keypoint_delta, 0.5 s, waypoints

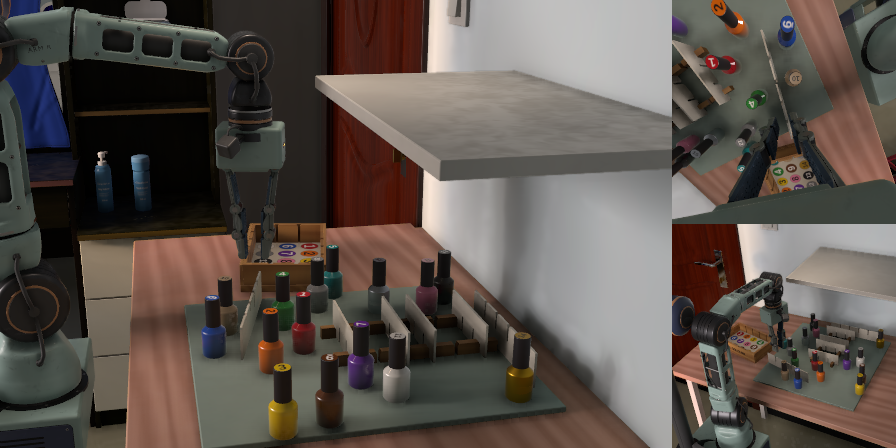R -123 409 1204, 0 100 0, -100 0 3, 21. Base. Camera 536, 0 30 95, 100 0 0

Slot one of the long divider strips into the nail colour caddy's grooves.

R499567500 B500500500
